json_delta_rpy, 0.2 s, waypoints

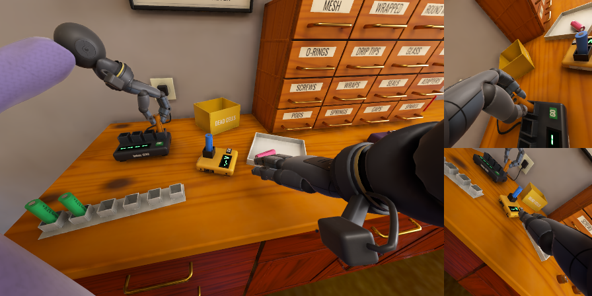R 404 37 66, 3 3 -100, 66 75 5, 26, tips 52 88 64, 26 130 85, 7 130 85. L 459 424 103, 0 1 -100, -99 12 0, 9, tips 16 -26 105, 26 -50 106, 7 -50 106. Camera 218 48 287, 69 43 -58, 53 -85 0

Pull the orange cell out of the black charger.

{"right": {"position": {"x": -0.2, "y": 0.3, "z": -0.2}, "rotation": {"roll": 0.1, "pitch": 0.0, "yaw": 0.0}, "grip": 0.31, "thumb": {"thumb_x": -0.5, "thumb_y": 0.5, "thumb_z": 0.0}, "index": {"index_x": 0.0, "index_y": 0.2, "index_z": -0.2}, "middle": {"middle_x": 0.0, "middle_y": 0.2, "middle_z": -0.2}}, "left": {"position": {"x": 0.5, "y": 0.4, "z": 2.9}, "rotation": {"roll": -0.2, "pitch": 0.0, "yaw": 22.8}, "grip": 0.00, "thumb": {"thumb_x": 1.6, "thumb_y": -15.9, "thumb_z": -5.1}, "index": {"index_x": 0.0, "index_y": 10.4, "index_z": -5.5}, "middle": {"middle_x": 0.0, "middle_y": 5.5, "middle_z": -2.5}}}
